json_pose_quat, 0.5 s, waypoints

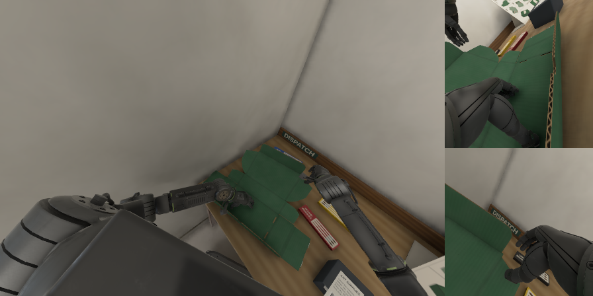R 577 -188 178, 24 15 -96, 95 -26 20, 46, tips 12 10 105, 18 69 105, 4 69 105, -10 69 102, -23 71 92. L 393 45 13, -1 -4 -100, -45 89 -3, 81, tips 13 9 103, 18 -89 104, 3 -89 105, -11 -90 102, -24 -88 86. Base. Head 24 49. Camera 123 29 757, 59 26 -76, 40 -92 0
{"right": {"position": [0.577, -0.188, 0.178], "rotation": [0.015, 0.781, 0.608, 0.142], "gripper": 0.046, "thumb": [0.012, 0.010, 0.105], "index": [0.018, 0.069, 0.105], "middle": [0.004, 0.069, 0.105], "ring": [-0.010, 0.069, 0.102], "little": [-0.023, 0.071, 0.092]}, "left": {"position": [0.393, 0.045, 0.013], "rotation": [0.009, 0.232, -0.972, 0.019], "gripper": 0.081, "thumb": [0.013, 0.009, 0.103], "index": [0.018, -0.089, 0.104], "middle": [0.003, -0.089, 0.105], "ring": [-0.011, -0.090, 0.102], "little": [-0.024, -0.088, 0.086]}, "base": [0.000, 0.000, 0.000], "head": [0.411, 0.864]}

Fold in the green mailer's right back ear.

{"right": {"position": [0.478, -0.188, 0.128], "rotation": [-0.135, 0.786, 0.603, 0.034], "thumb": [0.012, 0.009, 0.105]}, "left": {"position": [0.391, 0.047, 0.008], "rotation": [0.016, 0.224, -0.974, 0.013], "gripper": 0.070, "thumb": [0.011, 0.006, 0.103], "middle": [0.003, -0.081, 0.107]}}
